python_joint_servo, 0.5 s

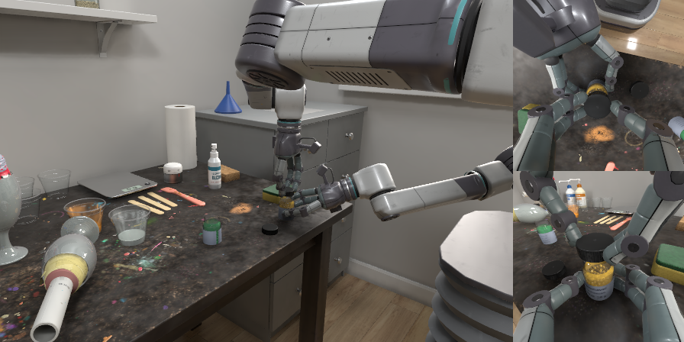R joints 21 41 -53 108 -16 -21 144, 593 -84 28, 76 53 -37, 58 -82 0, 35, tips 0 -26 145, 12 26 146, -12 26 146. L joints 103 0 -113 56 -73 73 151, 598 -79 86, 0 0 -100, -15 99 0, 31, tips 0 25 145, 12 -23 147, -12 -24 146. Torso joints 216. Camera 87 656 404, 61 -73 -29, -76 -64 2
right.servo_j([0.359, 0.718, -0.929, 1.882, -0.280, -0.358, 2.506])
right.gripper.move(0.035)
right.move_thumb(0.000, -0.026, 0.145)
right.move_index(0.012, 0.026, 0.146)
right.move_middle(-0.012, 0.026, 0.146)
left.servo_j([1.793, 0.000, -1.977, 0.974, -1.283, 1.269, 2.642])
left.gripper.move(0.031)
left.move_thumb(0.000, 0.025, 0.145)
left.move_index(0.012, -0.023, 0.147)
left.move_middle(-0.012, -0.024, 0.146)
torso.move(0.216)

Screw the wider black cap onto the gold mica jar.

right.servo_j([0.358, 0.718, -0.929, 1.880, -0.280, -0.357, 2.507])
right.gripper.move(0.020)
right.move_thumb(0.000, -0.010, 0.140)
right.move_index(0.012, 0.015, 0.144)
right.move_middle(-0.012, 0.014, 0.143)
left.servo_j([1.789, -0.007, -1.981, 0.966, -1.281, 1.268, 2.694])
left.gripper.move(0.016)
left.move_thumb(0.000, 0.010, 0.141)
left.move_index(0.012, -0.011, 0.143)
left.move_middle(-0.012, -0.012, 0.143)
